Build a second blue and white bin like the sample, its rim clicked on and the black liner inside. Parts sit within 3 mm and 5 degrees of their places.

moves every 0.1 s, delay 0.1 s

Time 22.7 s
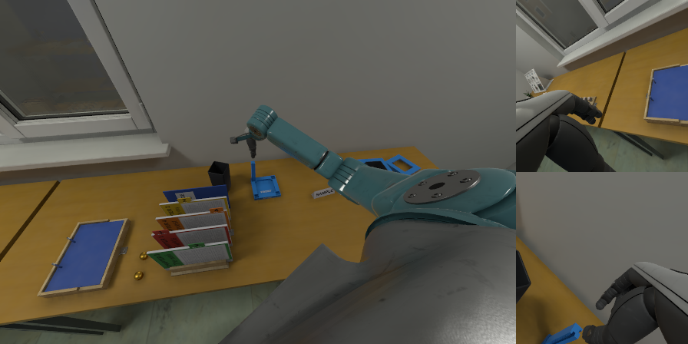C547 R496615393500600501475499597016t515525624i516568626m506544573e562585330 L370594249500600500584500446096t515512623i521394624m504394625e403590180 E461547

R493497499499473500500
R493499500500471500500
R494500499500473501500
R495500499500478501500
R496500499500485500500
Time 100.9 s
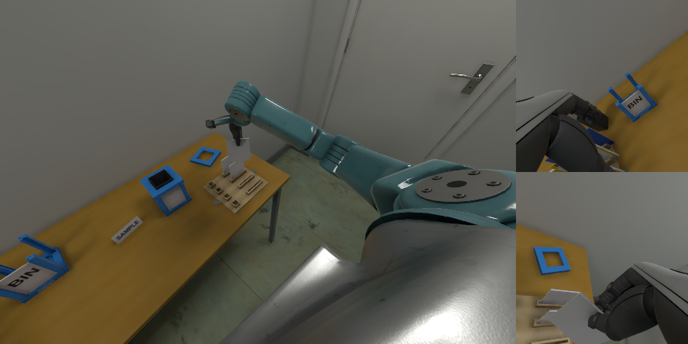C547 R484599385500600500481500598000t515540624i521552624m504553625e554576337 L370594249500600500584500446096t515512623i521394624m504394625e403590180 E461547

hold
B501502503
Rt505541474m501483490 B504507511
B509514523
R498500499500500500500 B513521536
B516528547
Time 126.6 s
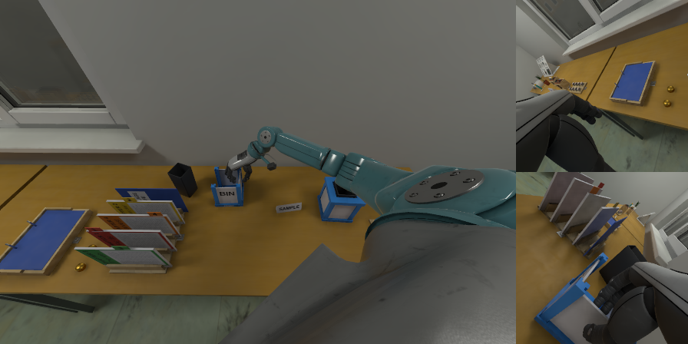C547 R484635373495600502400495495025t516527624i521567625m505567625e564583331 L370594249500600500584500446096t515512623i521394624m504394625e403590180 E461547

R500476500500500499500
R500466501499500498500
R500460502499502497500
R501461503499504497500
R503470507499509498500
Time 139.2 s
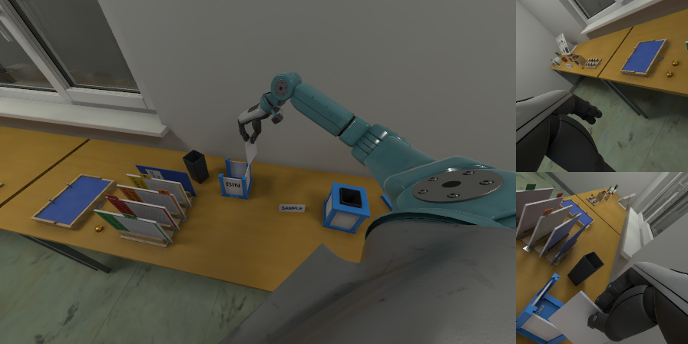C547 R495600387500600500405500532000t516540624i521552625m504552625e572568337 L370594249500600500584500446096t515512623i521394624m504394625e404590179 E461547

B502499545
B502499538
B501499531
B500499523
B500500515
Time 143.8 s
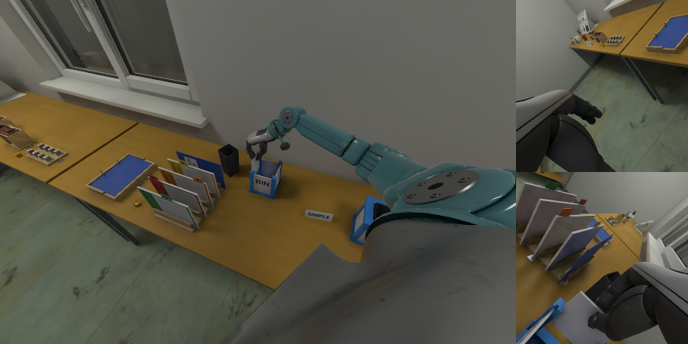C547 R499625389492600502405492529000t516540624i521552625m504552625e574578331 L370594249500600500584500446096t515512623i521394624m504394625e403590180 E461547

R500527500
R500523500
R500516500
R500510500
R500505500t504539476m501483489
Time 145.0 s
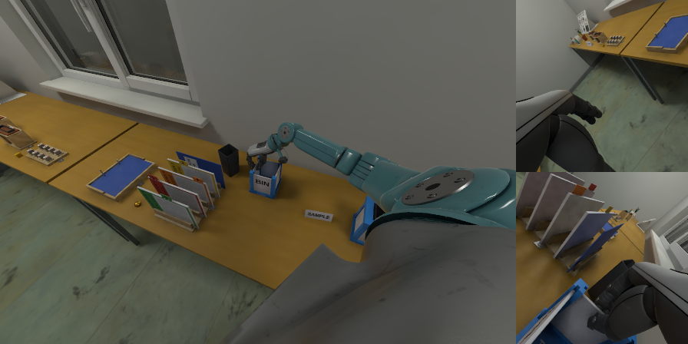C547 R499636390492600503405492529001t516538624i521554625m504553626e572582329 L370594249500600500584500446096t515512623i521394624m504394625e403590180 E461547

Rt500499499i500502499m501502499
Rt500498500i500502500m500502500
Rt500492500i500509500m500510500
Rt500486500i500514500m500514500
Rt500483500i500517500m500518500
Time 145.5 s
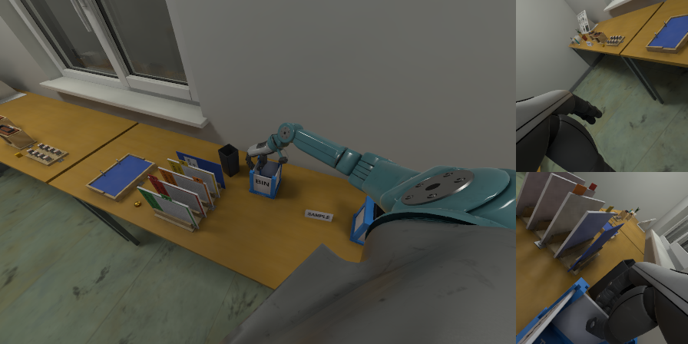C547 R499636389493600503405492529018t515530624i521563625m505563625e572582329 L370594249500600500584500446096t515512623i521394624m504394625e403590180 E461547

Rt500488500m499512500
hold
hold
hold
hold
R500497500
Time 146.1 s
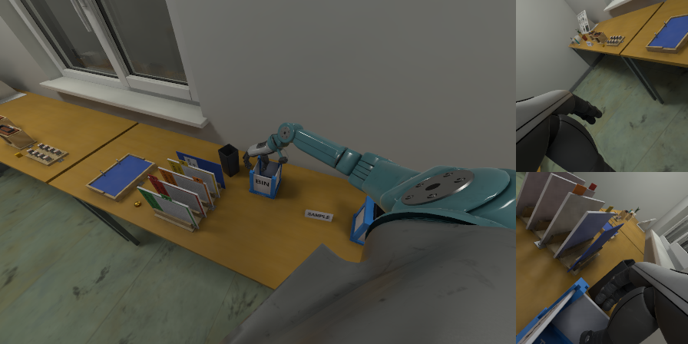C547 R499636389492600503405492529042t515518624i521575625m504575625e572582329 L370594249500600500584500446096t515512623i521394624m504394625e403590180 E461547

R500492500
R500481500
R499470500499500498500
R500462500498501496500
R501459501498503495500
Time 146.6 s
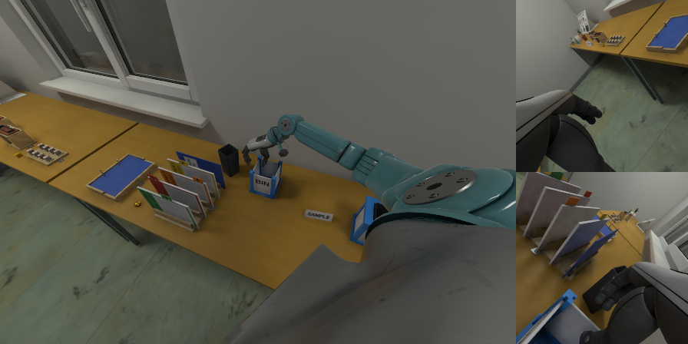C547 R499624389495600502405495529042t515518624i521575625m504575625e574577332 L370594249500600500584500446096t515512623i521394624m504394625e403590180 E461547

R504465500498507496500
R509477499498513497500
R515489499499519498500
R519496498500524500500
R519499498500526500500
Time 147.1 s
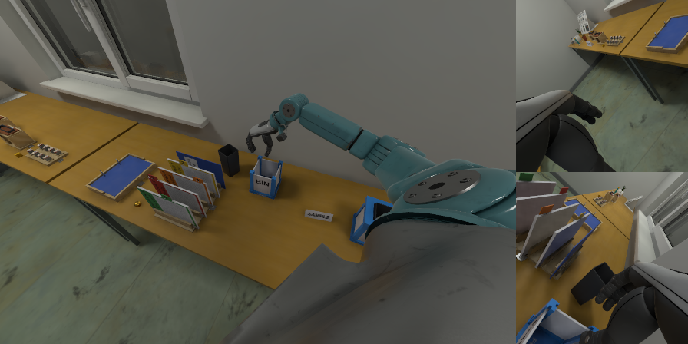C547 R505614389500600500416500554042t515518624i521575625m504575625e581572332 L370594249500600500584500446096t515512623i521394624m504394625e403590180 E461547

R516500499500523500500
R512500499500518500500
R508500499500512501500
R504500499500506500500
R502500500500502500500
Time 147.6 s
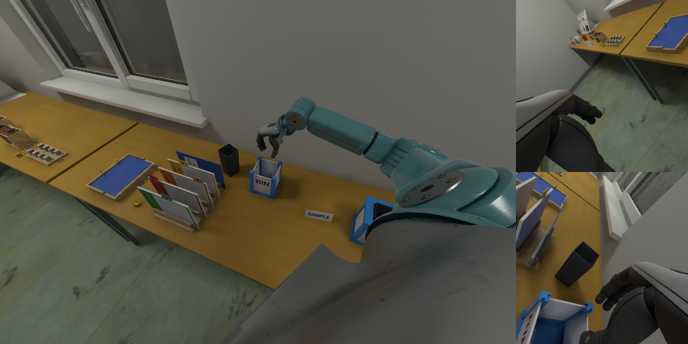C547 R511613388500600500435500576042t515518624i521575625m504575625e587571329 L370594249500600500584500446096t515512623i521394624m504394625e403590180 E461547

hold
hold
hold
B499499497
B495496489
B490491477
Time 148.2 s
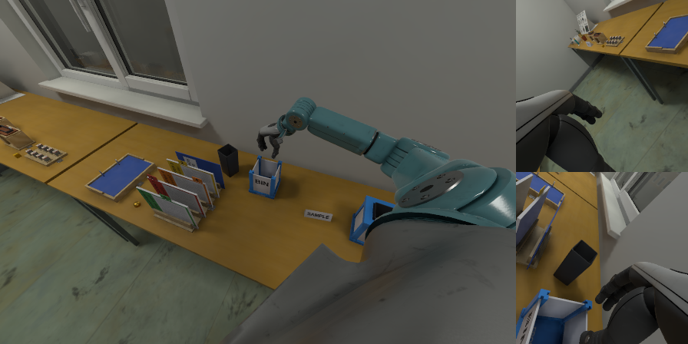C547 R512614388500600500435500576042t515518624i521575625m504575625e588570329 L370594249500600500584500446096t515512623i521394624m504394625e404590180 E461547

B485486465
B480482454
B475479445
B471477437
B468474431
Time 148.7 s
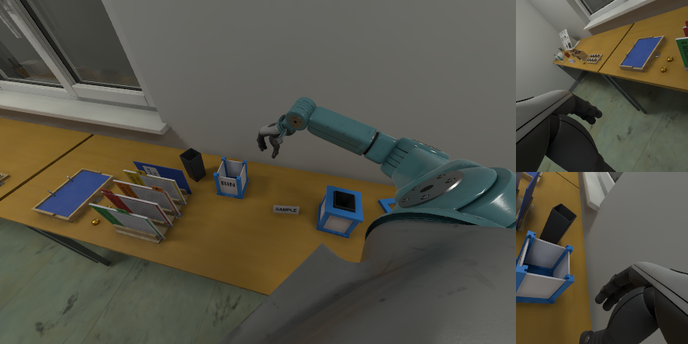C547 R511614388500600500435500576042t515518624i521575625m504575625e587570329 L370594249500600500584500446096t515512623i521394624m504394625e404590180 E461547

B467473427
B466472424
B466472424
B466473426
B468474430
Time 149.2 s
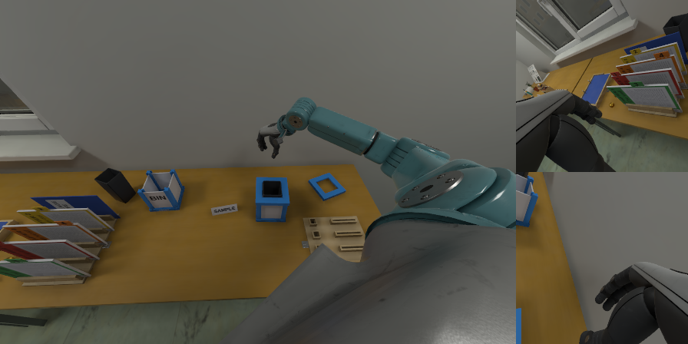C547 R511614388500600500435500576042t515518624i521575625m504575625e587570329 L370594249500600500584500446096t515512623i521394624m504394625e403590179 E461547

B471476435
B474479442
B478482451
B483485461
B488489472
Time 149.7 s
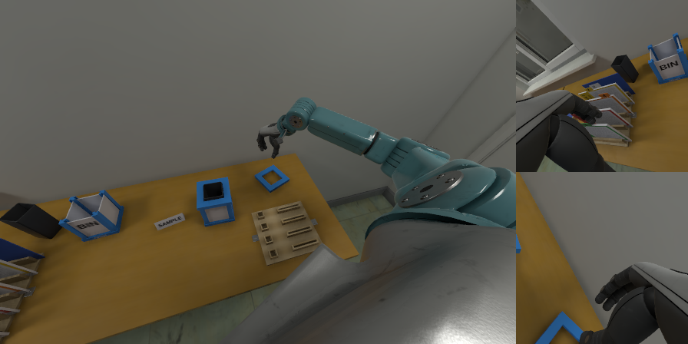C547 R511614388499600500435499576042t515518624i521575625m504575625e587570329 L369594249500600500584500446096t515512623i521394624m504394625e403590180 E461547

B493494484
hold
hold
hold
hold
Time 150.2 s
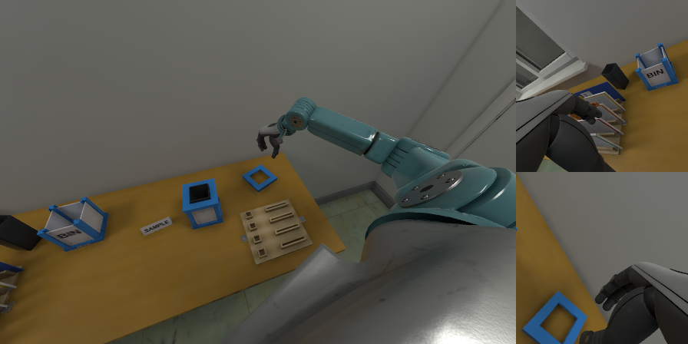C547 R511614388500600500435500576042t515518624i521575625m504575625e587570329 L370594249500600500584500446096t515512623i521394624m504394625e404590180 E461547

hold
hold
hold
R500505500
R500511500
R500522499
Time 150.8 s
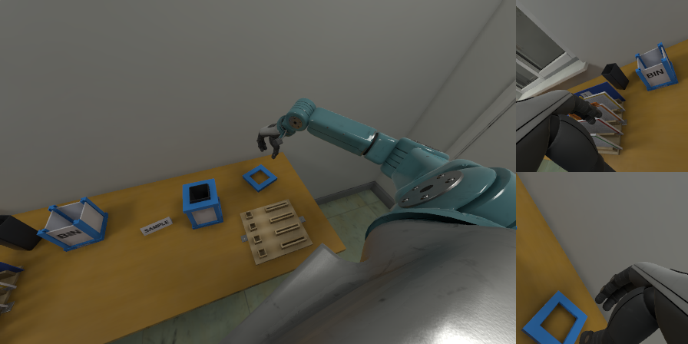C547 R511616388500600500435500576042t515518624i521575625m504575625e587571328 L370594249500600500584500446096t515512623i521394624m504394625e403590180 E461547

R499532499
R499543499
R499548499
R500545498
R500538499
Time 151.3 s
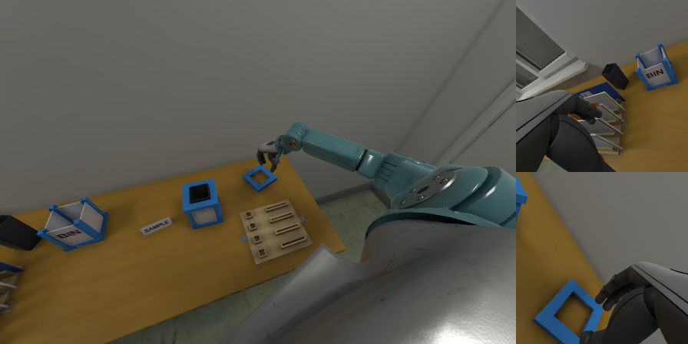C547 R511637388500600500435500576042t515518624i521575625m504575625e583580325 L370594249500600500584500446096t515512623i521394624m504394625e403590180 E461547

R500526500
R500516500
R500507500
hold
R500500500
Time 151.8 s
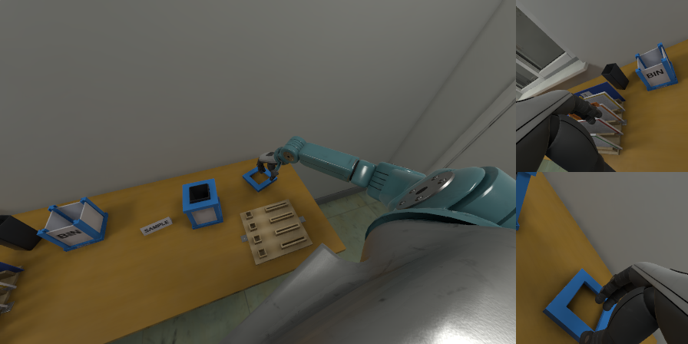C547 R511645388500600500435500576042t515518624i521575625m504575625e581583323 L370594249500600500584500446096t515512623i521394624m504394625e403590180 E461547

hold
R500501500
R500506500
R500513500
R500520500
R499524500
R500523500
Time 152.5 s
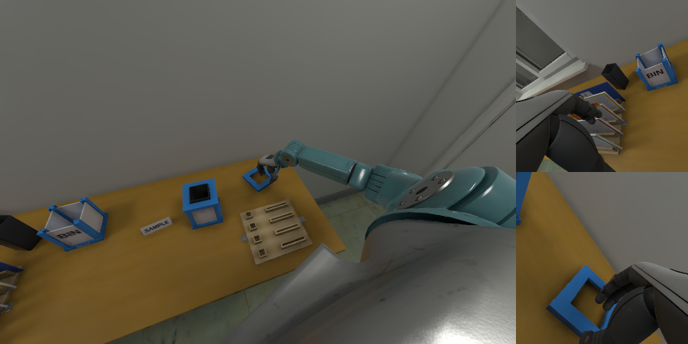C547 R511651388500600500435500576042t515518624i521575625m504575625e578586322 L370594249500600500584500446096t515512623i521394624m504394625e403590180 E461547

R500517500
R500509500
hold
hold
hold
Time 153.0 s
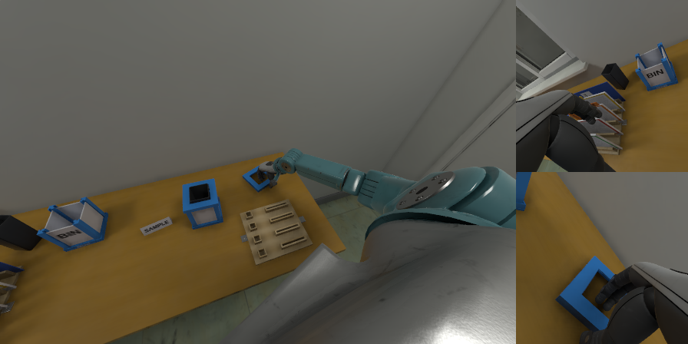C547 R511657388500600500435500576042t515518624i521575625m504575625e576588322 L370594249500600500584500446096t515512623i521394624m504394625e403590180 E461547

Rt500505500i500496500m500495500
hold
Rt500505500i500496500m500495500
Rt500504500i500496500m500495500
Ri500496500m500495500
Rt500503500i500496500m500495500
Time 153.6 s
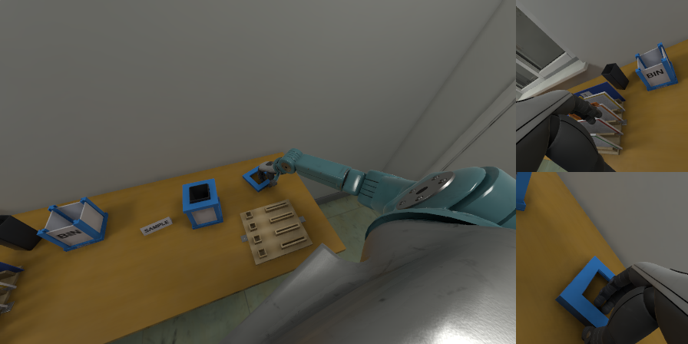C547 R511657388500600500435500576028t516525624i521568625m504567625e576588321 L370594249500600500584500446096t515512623i521394624m504394625e403590180 E461547

Rt500503500i500496500m500495500
Rt500503500i500496500m500495500
Rt500504500i500496500m500495500
Rt499499500i500496500m500500499
R500501500i500496500m500501499
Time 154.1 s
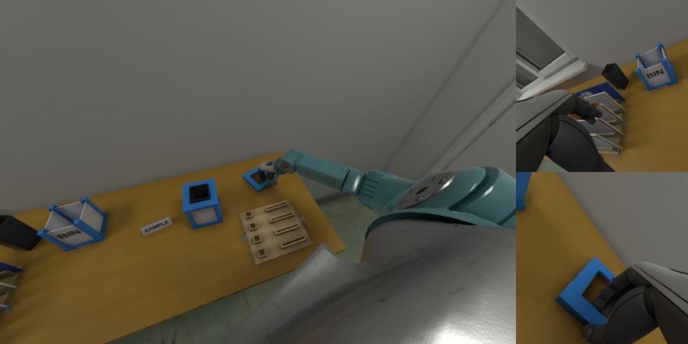C547 R511657388500600500435500576021t516526624i521563625m504562626e577588322 L370594249500600500584500446096t515512623i521394624m504394625e403590180 E461547

Rt500504499i500499499m500497499
Rt501512497i500496498m500495499
Rt502518495i500493497m500493498
R500500500t502518495i500491497
Rm501493498
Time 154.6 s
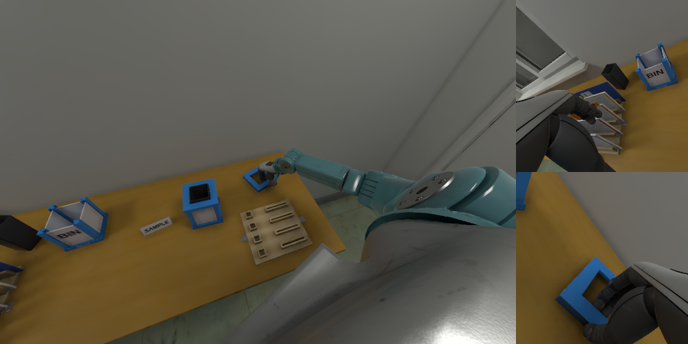C547 R511658388500600500435500576018t516528624i521562625m504561625e576588321 L370594249500600500584500446096t515512623i521394624m504394625e403590180 E461547

R500497500t501517496
R500492500
R500482500m500493497
R500470500
R500458500
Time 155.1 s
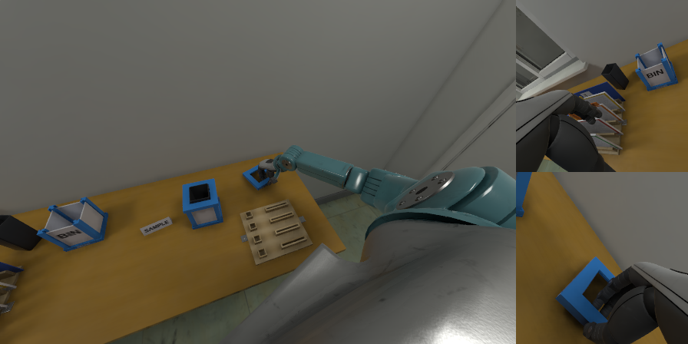C547 R511650388500600500435500576018t516528624i522562625m504561626e579585322 L370594249500600500584500446096t515512623i521394624m504394625e403590180 E461547

R500449500
R500443500
R500442501
R498448498499502500500
R494457494499505500500
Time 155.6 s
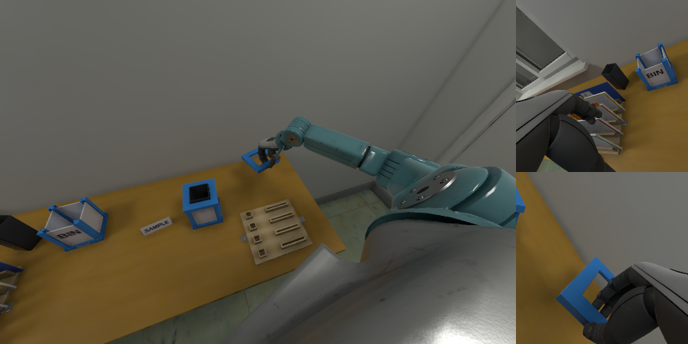C547 R511622387500600500436500577018t516528624i522562625m504561626e586575327 L370594249500600500584500446096t515512623i521394624m504394625e403590180 E461547

R489471487500509500500
R483484480500514500500
R480494476500516500500
R480498477500516500500
R484500482500513500500
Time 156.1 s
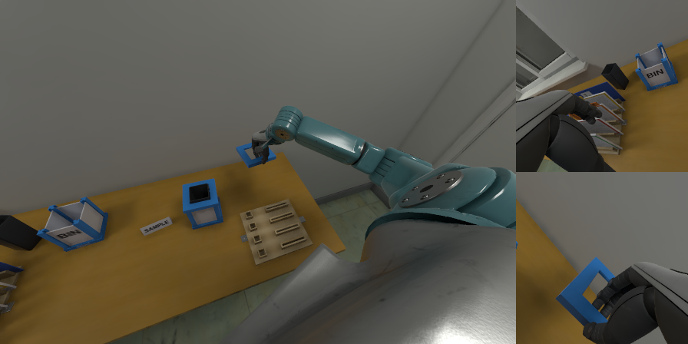C547 R502614377500600500456500590018t516528624i522562625m504561626e580579328 L370594249500600500584500446096t515512623i521394624m504394625e403590180 E461547

R490500488500509500500
R495500494
R498500498500501500500
R499500499
hold
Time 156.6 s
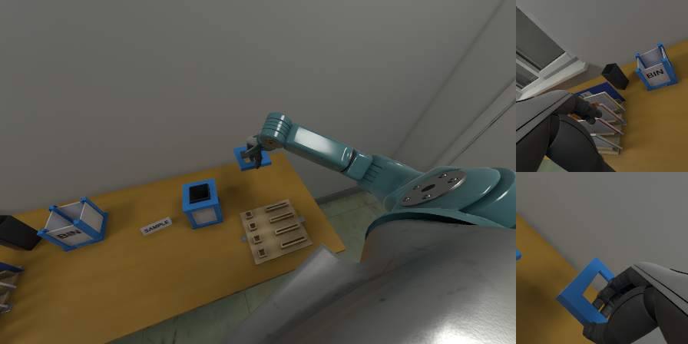C547 R499614374500600500464500593018t516528624i522562625m504561626e576582327 L370594249500600500584500446096t515512623i521394624m504394625e403590180 E461547

R500500500500500500500
Rm500492496
hold
R499501500
hold
R500500500
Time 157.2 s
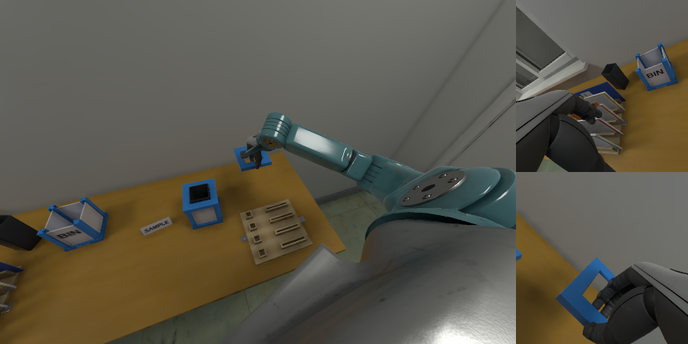C547 R499614374500600500464500593018t516528624i522562625m504561625e576582327 L370594249500600500584500446096t515512623i521394624m504394625e403590180 E461547

hold
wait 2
B501504500
B503509500
B506516500
B508523500
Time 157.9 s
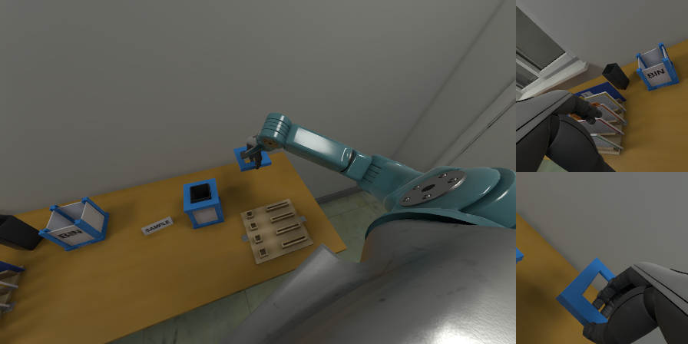C547 R499614374500600500464500593018t516528624i522562625m504561625e575582327 L370594249500600500584500446096t515512623i521394624m504394625e402590179 E461547

B510529500
B513535500
B515541501
B516546501
B517550500
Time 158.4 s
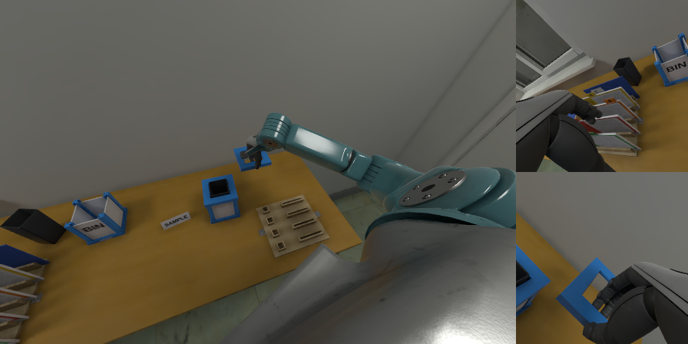C547 R499614374500600500464500593018t516528624i522562625m504561625e573582326 L370594249500600500584500446096t515512623i521394624m504394625e401590178 E461547

B519554500
B521558500
B522561500
B522564500
B522566501
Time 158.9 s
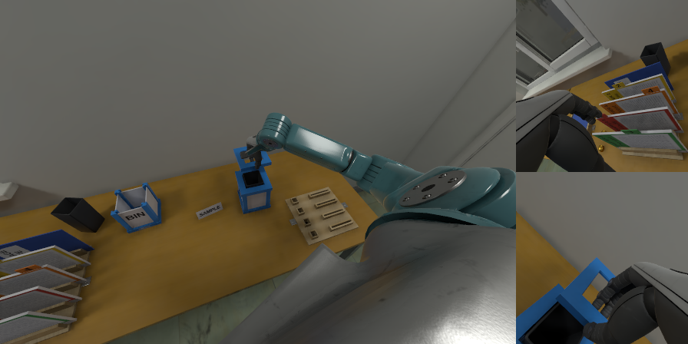C547 R499614374500600500464500593018t516528624i522562625m504561625e573582326 L370594249500600500584500446096t515512623i521394624m504394625e400590178 E461547

B523567501
B524567500
B524566500
B523566500
B523565500
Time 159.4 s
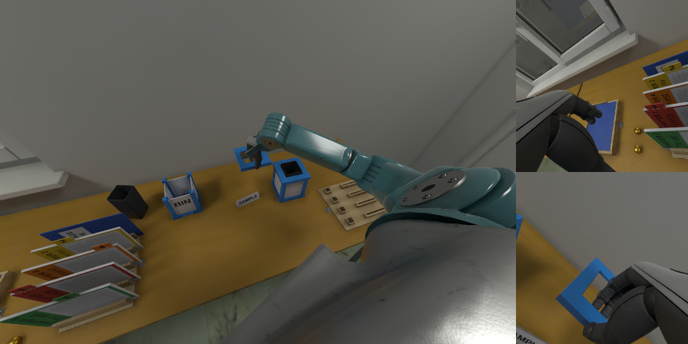C547 R499614374500600500464500593018t516528624i522562625m504561625e573582326 L370594249500600500584500446096t515512623i521394624m504394625e400590178 E461547

B522563500
B521559501
Rt500517495i499492498m501492496 B520556501
B518552500
B517548500
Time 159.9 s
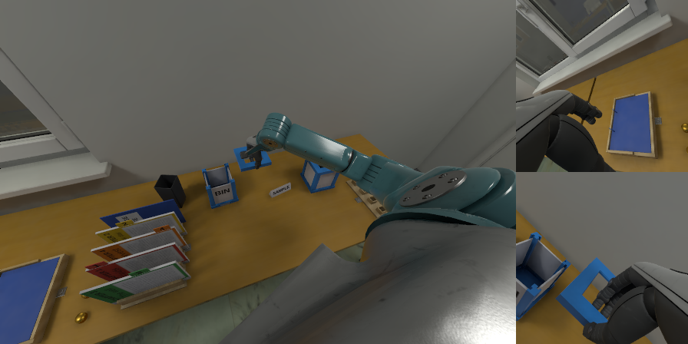C547 R499614374500600500464500593018t516528624i521562625m504561625e574582326 L370594249500600500584500446096t515512623i521394624m504394625e401590179 E461547

B515543500
B513538500
B511532500
B509526500
B507520500
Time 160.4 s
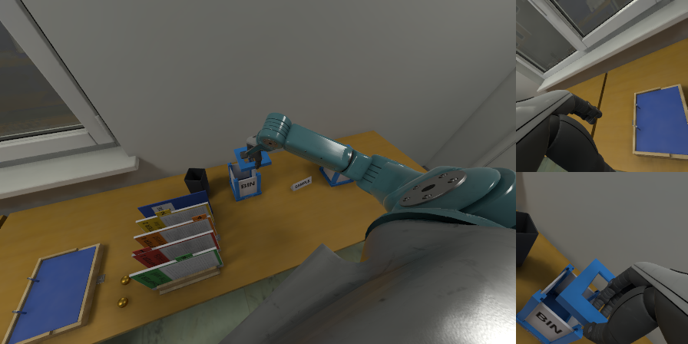C547 R499614374500600500464500593018t516528624i521562625m504561625e575582327 L370594249500600500584500446096t515512623i521394624m504394625e402590179 E461547

B505513500
B502506500
hold
hold
hold
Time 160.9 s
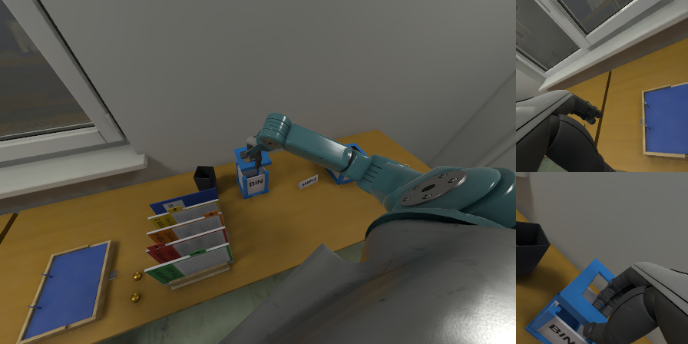C547 R499614374500600500464500593018t516528624i521562625m504561625e576582327 L370594249500600500584500446096t515512623i521394624m504394625e403590180 E461547

hold
hold
hold
R500504501500499501500
R499510501500498502500
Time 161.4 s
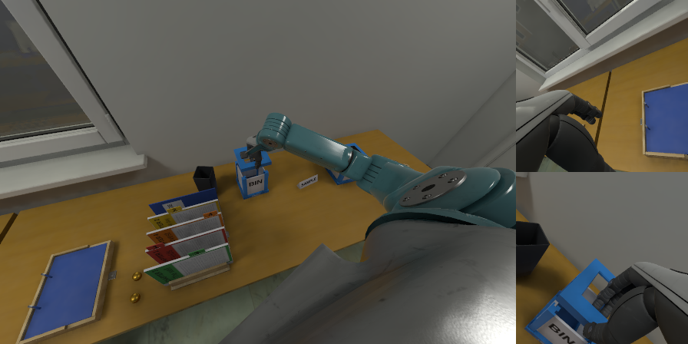C547 R499614374500600500463500593018t516528624i521562625m504561625e576582327 L370594249500600500584500446096t515512623i521394624m504394625e403590180 E461547

R499518502500497503500
R500524502500497503500
R500522502500498502500
R500516501
R500508500
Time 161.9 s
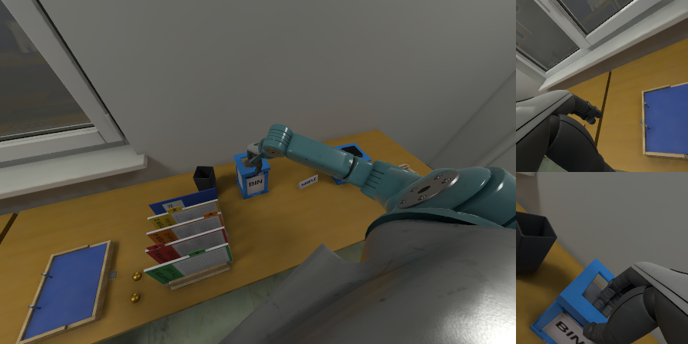C547 R499624375496600500459499591018t516528624i521562625m504561625e578584324 L370594249500600500584500446096t515512623i521394624m504394625e403590180 E461547

hold
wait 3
R500499500
R500498500
hold
hold
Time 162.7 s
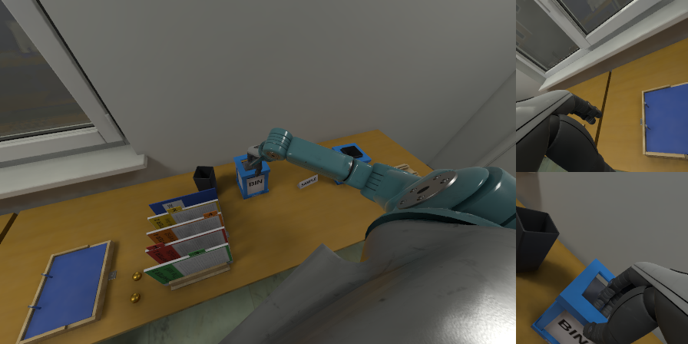C547 R499625375496600500459499591018t516528624i521562625m504561625e578584324 L370594249500600500584500446096t515512623i521394624m504394625e403590180 E461547

hold
R500501500500499500500
R500503501
R500505500
R500505500
R500505500501500500500
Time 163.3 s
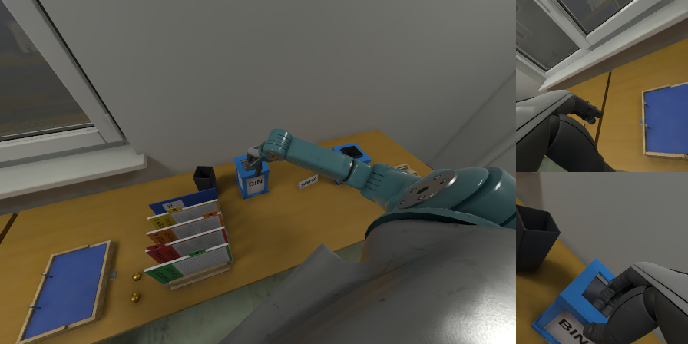C547 R499627375496600500459499591018t516528624i521562625m504561625e578585323 L370594249500600500584500446096t515512623i521394624m504394625e403590180 E461547

R500504500
hold
R500501500
hold
hold
R499501500t499512496i500494498m500494497
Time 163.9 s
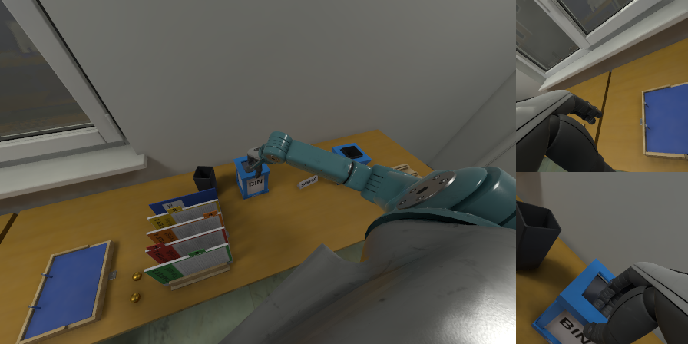C547 R499628375496600500459498591018t516528624i521562625m504561625e578585323 L370594249500600500584500446096t515512623i521394624m504394625e403590180 E461547

R499502500t500504499i500498499m500498499
R500501500t500499500i500501500m500501500
Rt500499500i500501500
Rt500499500i500502500m500502500
Rt500498500i500502500m500502500
R500496500500500499500t500495500i500506500m500507500
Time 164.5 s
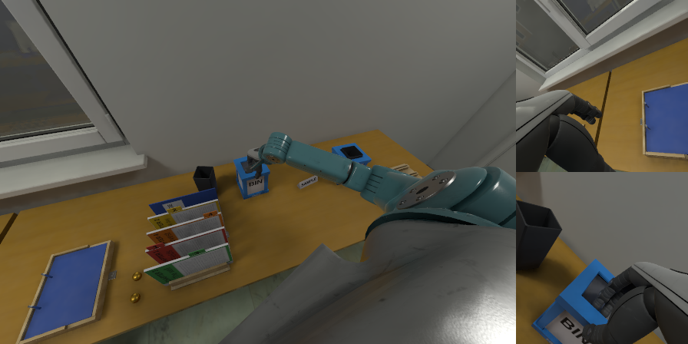C547 R499628375496600501459498591023t516526624i521564625m504563625e578585323 L370594249500600500584500446096t515512623i521394624m504394625e403590180 E461547

R500492500t500490500i500511500m500512500
R499489500500500498500t499486500i500515500m500516500
R499488502500500497500t499484500i500517500m500518500
R497491505t500484500i500517500m500517500
R496495509499500499500t500490500
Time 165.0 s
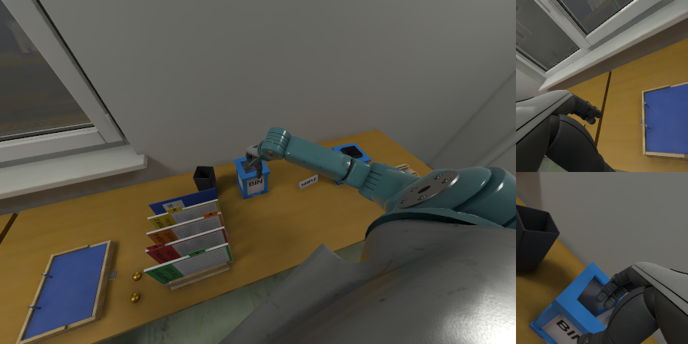C547 R499624376499600501459499591060t515509625i521584625m504584625e576584325 L370594249500600500584500446096t515512623i521394624m504394625e403590180 E461547

R496499512
R495501513
R495501512
R496501512
R496501511501500500500
